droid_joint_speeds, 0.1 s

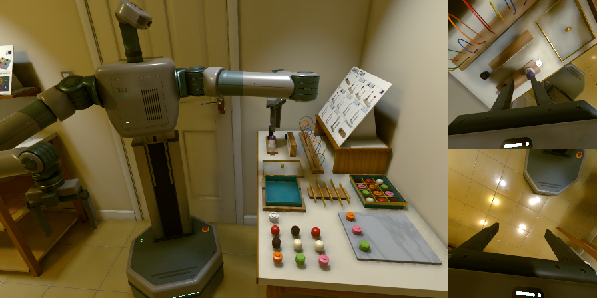R joints 61 50 -69 128 -105 100 -106, 466 -237 78, 0 0 -100, 0 100 0, 128. L joints 90 51 97 128 -86 -85 43, -19 627 126, 0 0 -100, 68 -74 0, 46. Torso joints 725. Base. Camera 1152 160 635, -88 14 -45, 18 98 -6

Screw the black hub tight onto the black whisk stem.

[0.02, 0.00, 0.02, 0.00, 0.04, 0.01, 0.00, 0.00, 0.04, 0.38, -0.03, -0.62, -0.06, 0.05, 0.24, 0.64, -0.016, 0.000, 0.000, 0.00]
